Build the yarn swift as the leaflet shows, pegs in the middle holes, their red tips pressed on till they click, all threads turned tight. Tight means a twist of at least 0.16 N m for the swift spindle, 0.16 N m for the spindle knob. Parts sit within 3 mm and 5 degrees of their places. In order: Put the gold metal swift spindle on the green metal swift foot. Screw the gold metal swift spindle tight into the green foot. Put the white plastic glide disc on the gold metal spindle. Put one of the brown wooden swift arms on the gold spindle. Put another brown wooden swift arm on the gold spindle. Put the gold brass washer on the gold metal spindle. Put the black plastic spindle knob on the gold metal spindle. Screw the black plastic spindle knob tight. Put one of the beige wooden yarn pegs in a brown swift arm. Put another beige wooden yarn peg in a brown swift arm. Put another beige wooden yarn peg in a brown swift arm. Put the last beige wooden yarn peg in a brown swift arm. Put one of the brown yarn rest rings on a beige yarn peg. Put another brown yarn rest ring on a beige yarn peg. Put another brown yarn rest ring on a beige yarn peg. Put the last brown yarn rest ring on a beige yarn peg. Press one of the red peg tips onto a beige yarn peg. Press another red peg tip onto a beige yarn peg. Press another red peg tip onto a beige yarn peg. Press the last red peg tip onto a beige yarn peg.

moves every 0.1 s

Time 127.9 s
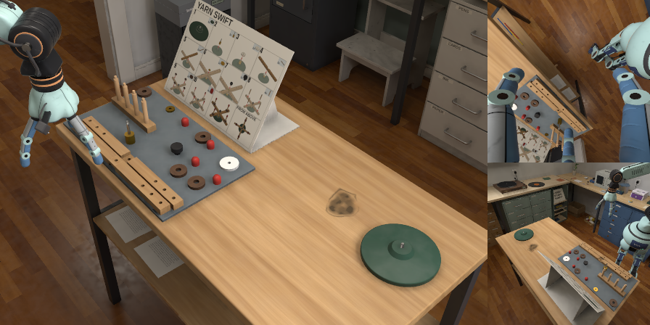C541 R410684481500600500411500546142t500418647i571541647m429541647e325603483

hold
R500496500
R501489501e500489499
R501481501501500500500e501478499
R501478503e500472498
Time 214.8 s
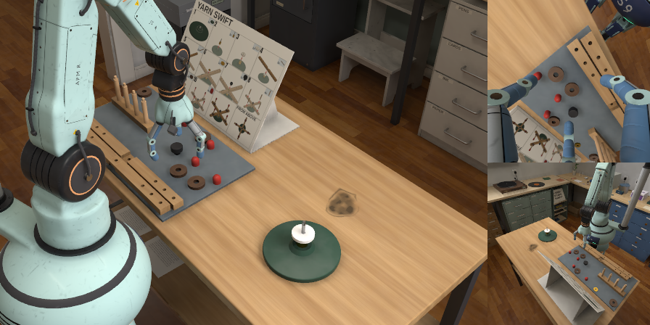C541 R456724530501600499407502537107t500438646i554531647m447531647e430592486

R445507520501461502500
R444507518501461502500
R443508516501462501500
R443510513500463501500
R445514511500466502500
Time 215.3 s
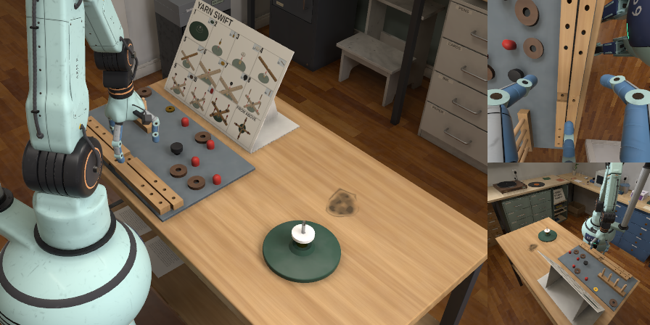C541 R428728538502600500404501473107t500438646i554531647m447531647e422592491

R452517509500471502500
R463520506501477502500
R474521504501482502500
R486517502500488501500
R495512501500493501500
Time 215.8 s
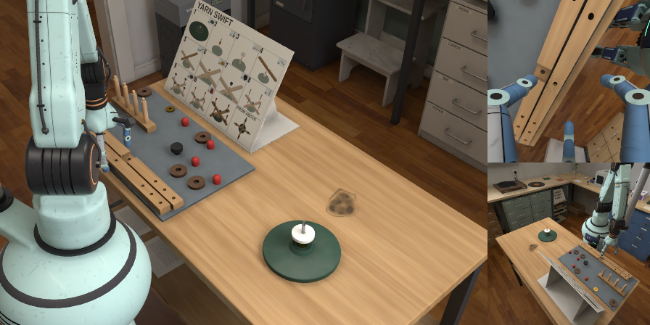C541 R410738540500600500423500436107t500438646i554531647m447531647e416597503

R499506500
R500503500
hold
hold
hold
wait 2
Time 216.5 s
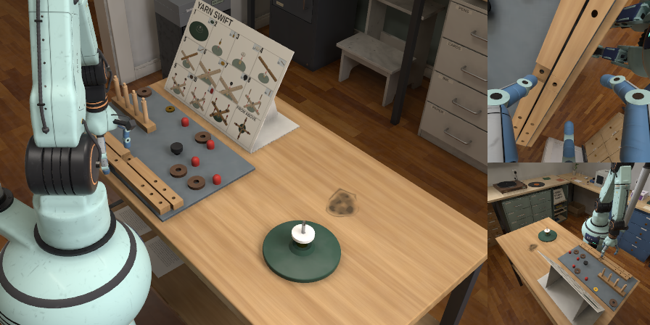C541 R410739541500600500424500436107t500438646i554531647m447531647e416598505

R500506500
R500513500
R500519500
R500521500
R500517500
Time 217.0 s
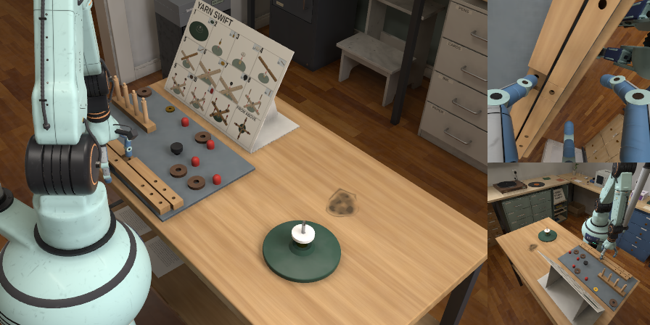C541 R410748541500600500424499436107t500438646i554531647m447531647e416602513

R500510500
R500505500
hold
R500501500500499500500
hold
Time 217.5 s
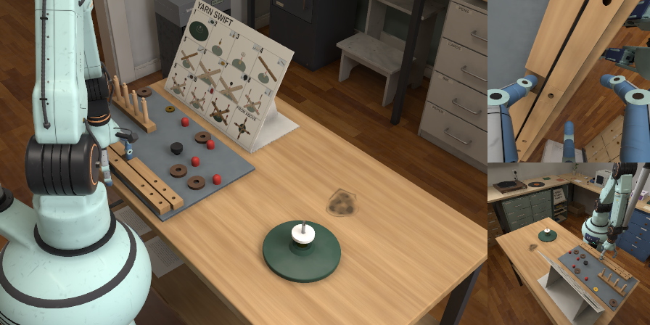C541 R410750541500600501424500435107t500439646i554531647m447531647e416604516

Rt500499501
hold
R501501501
R503501503t500499500
R505502505
R507502506
R508502506t500498500
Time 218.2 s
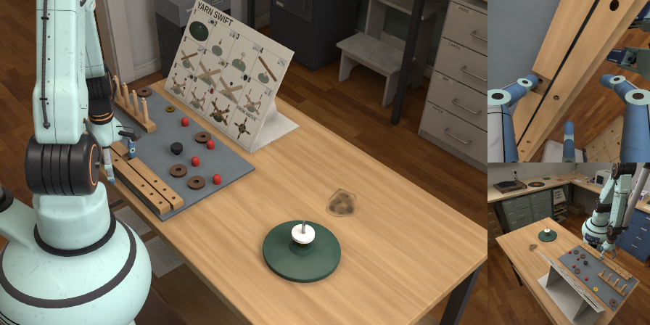C541 R412749542500600501424501435107t500439647i554531647m447531647e417604516

R507501506
R506500505
R504500503
R502498501
R500497500t500501500
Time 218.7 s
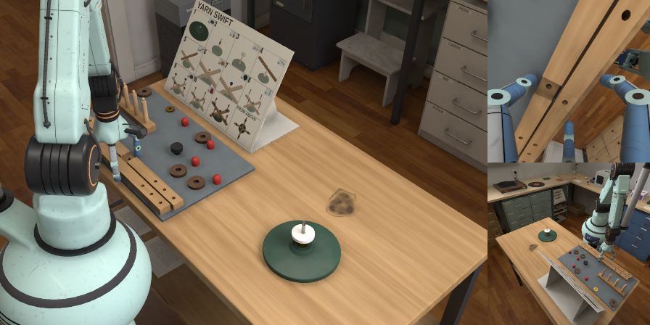C541 R415749545500600500424500435108t500437647i554531647m447531647e419605517

R500498500
hold
hold
R497499498
R493498494
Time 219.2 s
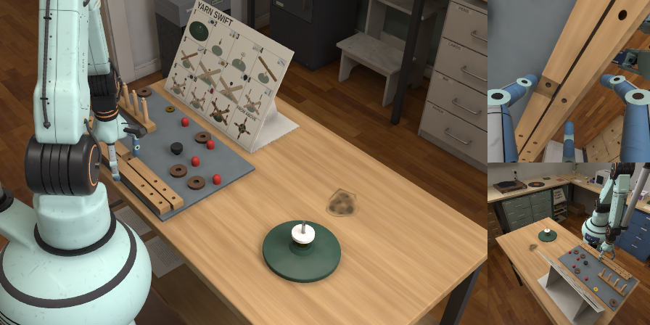C541 R414749544500600500424500435107t500438647i554531647m447531647e418604516

R490499492
R490500492
R492501494
R495502496
R498503498
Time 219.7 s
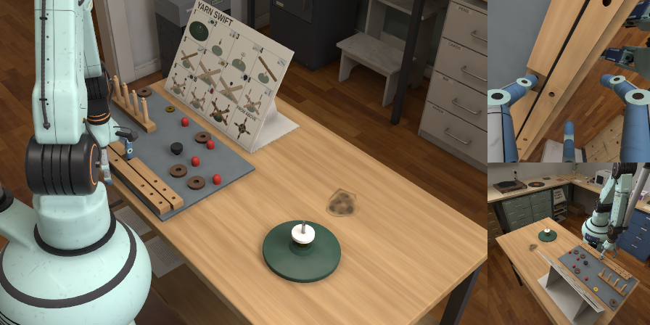C541 R410749541500600500424500435107t500438647i554531647m447531647e416603515

R500503499
R500503500
R500503500
hold
hold
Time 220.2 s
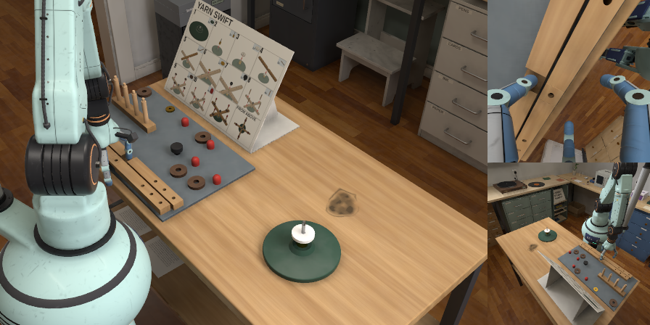C541 R410749541500600501424501435107t500438647i554531647m447531647e415604516

Rt500499500
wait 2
R501502501
R502502502
R503502502
R503502503
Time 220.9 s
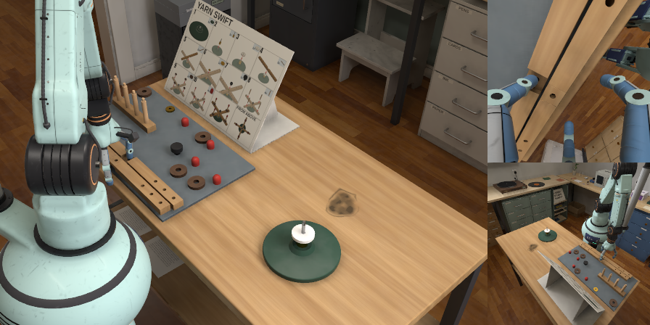C541 R411749541500600501424501435107t500439647i554531647m447531647e416604516

R503502503t500498500
R503502502
hold
Rt500497500
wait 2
R500500503
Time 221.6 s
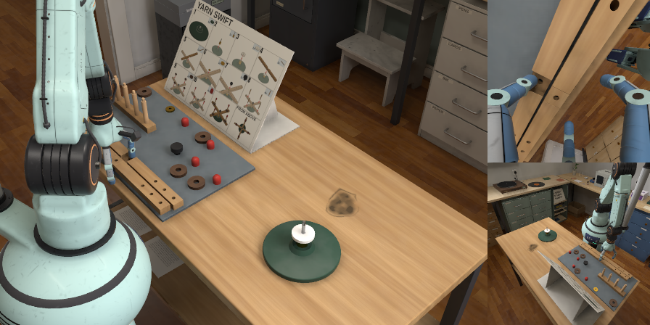C541 R412749542500600501424501435107t500438647i554531647m447531647e416604516

R501498505
R505498507t500500499
R509499509t500501500
R510500508
R509500508
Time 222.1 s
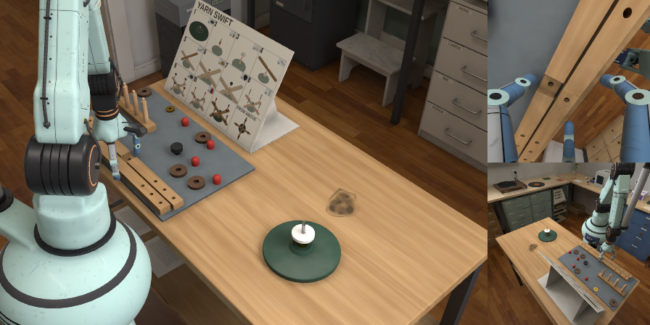C541 R415749546500600500424500435108t500437646i554531647m447531647e419605517

R509500507t500501500
R508500506
R507500506
R507500506
R507500505
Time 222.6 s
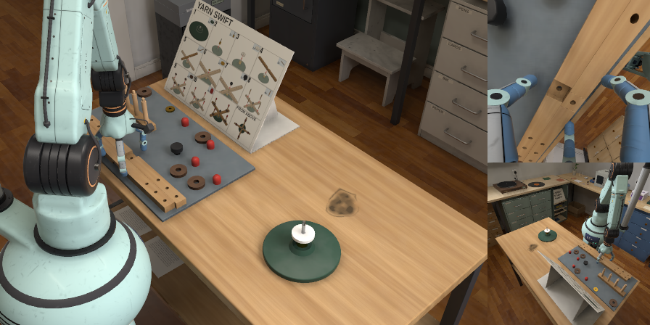C541 R419749549500600500424500435108t500438647i554532647m447532647e421605518

R505500504m499498500
R502500503
hold
Ri500498500
Rm500498499
hold
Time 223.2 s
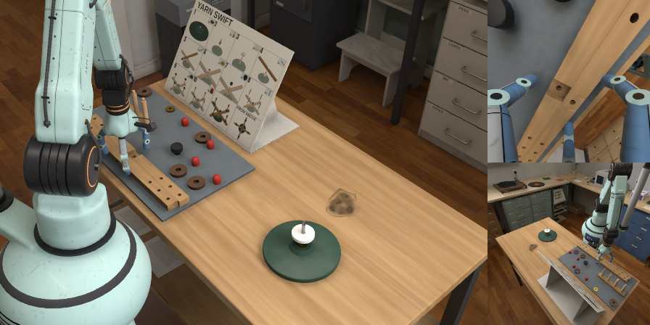C541 R420749551500600500424500435108t500438647i554531647m446531647e421606518

R497500497
R494500494
R490500491i499500500m500501500
R487500489i500501500m500501501
R487500489
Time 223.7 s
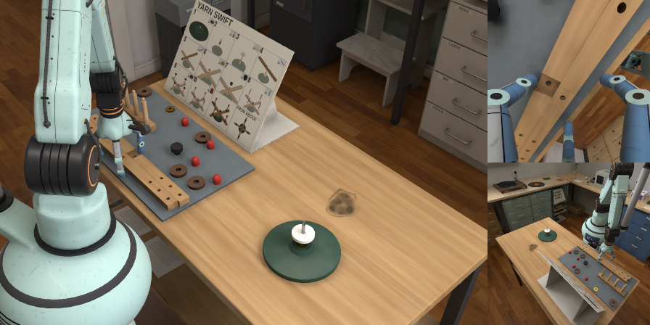C541 R416749547500600500424500435107t500438647i554530646m446530646e419605517

R488500490
R489500491
R490500492
R492500493
R492500493
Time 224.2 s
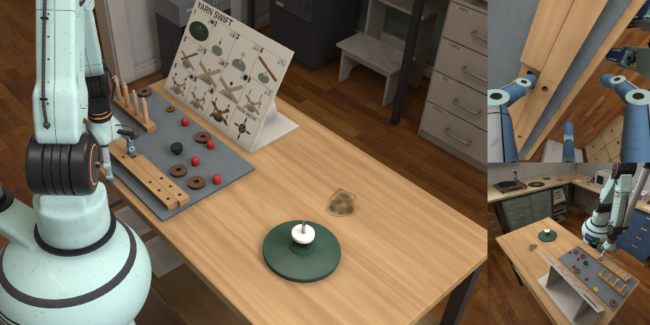C541 R411749542500600500424500435108t500437646i554531647m446531647e416604515

R492500493
R492500493
R493500494
R494500495
hold
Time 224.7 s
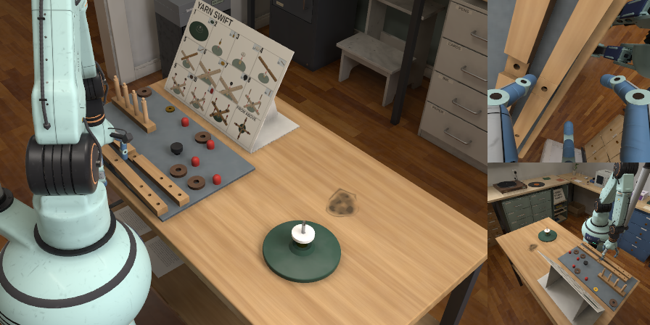C541 R407749539500600500424500435108t500437646i554531647m446531647e414603514

hold
Rt500502500
hold
hold
R501495501
R502489503t500501501
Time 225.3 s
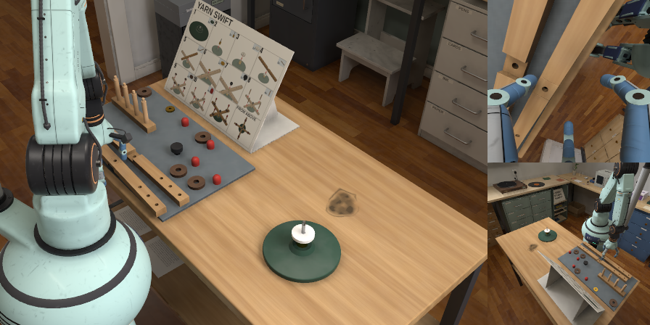C541 R407748539500600500424500435107t500439646i554531647m446531647e414602514

R506486508
R512486516t500499500
R520489528
R526494535
R526499534
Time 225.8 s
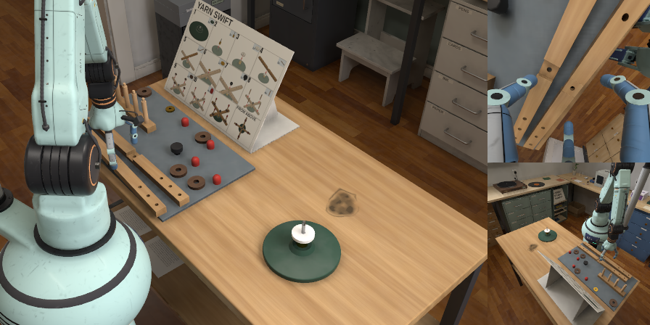C541 R415742550499600500424500435108t500438647i554531647m446531647e418601512

R522501529
R514504518
R507505509
R502504504
hold
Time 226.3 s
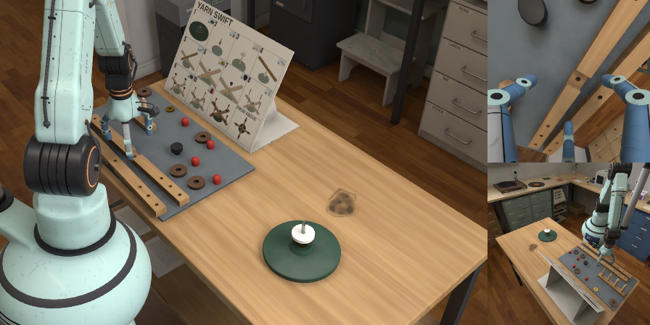C541 R422743559500600500424500435108t500438647i554531647m446531647e422605517

R500501500
hold
hold
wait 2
R500504500
R500508500
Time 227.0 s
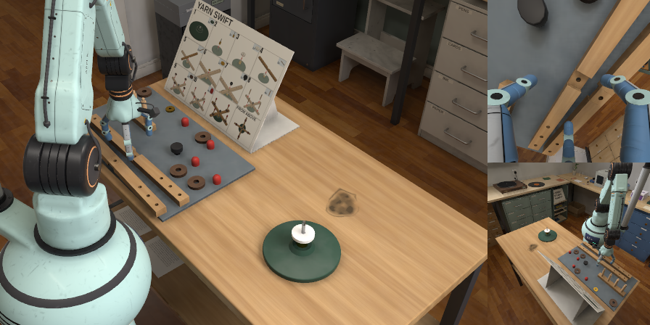C541 R422744559500600500424500435108t500438647i554531647m446531647e422606518

R500512500
R500514500
R500512500
R500508500
hold
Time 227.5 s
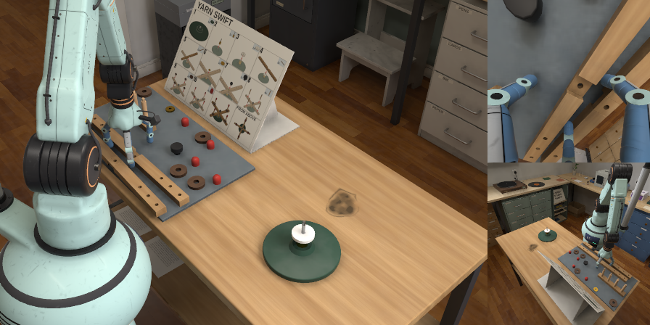C541 R422750559500600500424500435108t500438647i554531647m446531647e422609522

R500501500
hold
hold
Rt500522500
Rt500522502
Rt500522501
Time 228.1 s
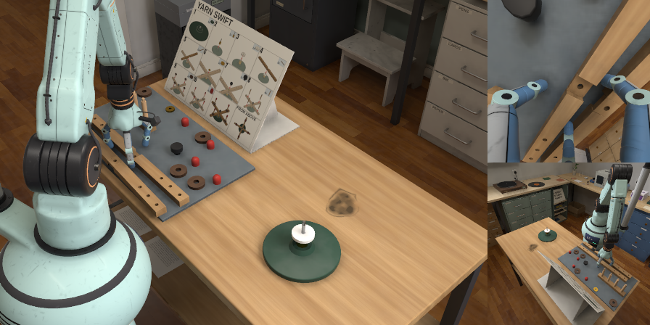C541 R422751559500600500424500435095t500457648i554531647m446531647e422609522

Rt500522499
Rt500522497
Rt500522496
Rt500521494
Rt500520493
